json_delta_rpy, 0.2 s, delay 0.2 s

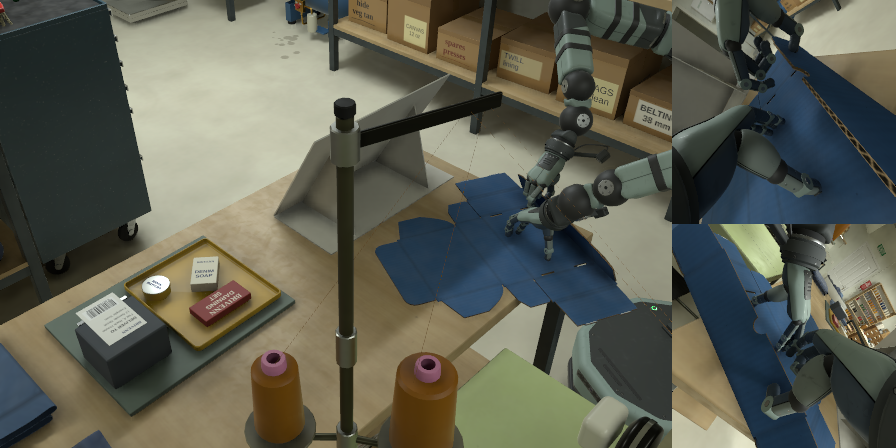R 507 -58 866, 9 5 -99, 89 44 10, 28, tips 12 11 91, 13 68 91, 6 37 63, -8 34 56. L 565 18 832, 3 -1 -100, -19 98 -2, 81, tips 14 11 102, 18 -87 105, 2 -94 104, -10 -88 102. Base. Camera 1305 1029 1808, -23 -76 -61, -96 30 -1

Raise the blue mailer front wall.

{"right": {"position": {"x": -16.3, "y": -5.7, "z": 13.9}, "rotation": {"roll": 0.0, "pitch": -0.6, "yaw": 1.2}, "grip": 0.34}, "left": {"position": {"x": -0.1, "y": -0.2, "z": 0.4}, "grip": 0.92, "thumb": {"thumb_x": -1.1, "thumb_y": 0.1, "thumb_z": 0.1}, "middle": {"middle_x": 0.3, "middle_y": 2.0, "middle_z": 0.5}}}
